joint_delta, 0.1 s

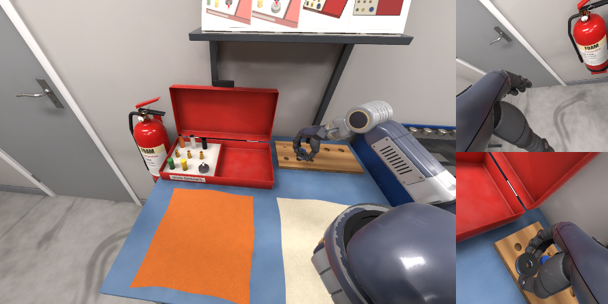R joints 99 78 -70 103 82 -75 1, 407 -463 941, 0 0 -100, 100 -1 0, 33, tips 15 22 124, 24 70 125, 6 70 125, -10 43 56, -22 41 51. L joints 50 98 -32 81 68 -115 21, 494 320 1178, 0 0 -100, -100 0 0, 96, tips 15 12 123, 21 -106 124, 4 -106 125, -13 -107 122, -28 -104 102. Torso joints 484. Base. Head -24 42. Camera 109 -35 1352, 68 -30 -67, -41 -91 0

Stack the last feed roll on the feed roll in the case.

R458503501530513495502485t501513497i499494499m500495499r500500500l501499501 L500499500501500500500500 B500500500
